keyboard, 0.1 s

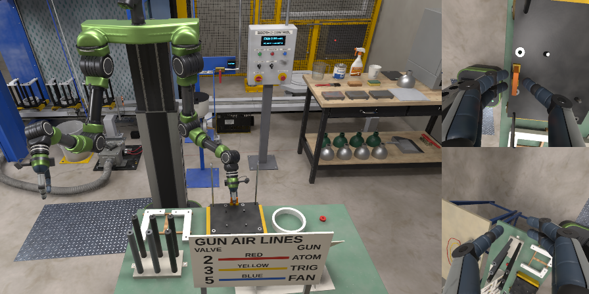R -688 782 858, -4 94 -34, -42 29 86, 38, tips 0 -28 145, 12 27 146, -12 27 146. L 53 1123 1166, 7 100 5, 4 4 -100, 23, tips 0 20 146, 12 -20 147, -12 -20 147. Base. Camera 1221, -1 56 83, 100 2 0

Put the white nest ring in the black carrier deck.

R> x1 L> d1 r11 w1 z7 thumb 0 2 0 index 0 -2 0 middle 0 -2 0
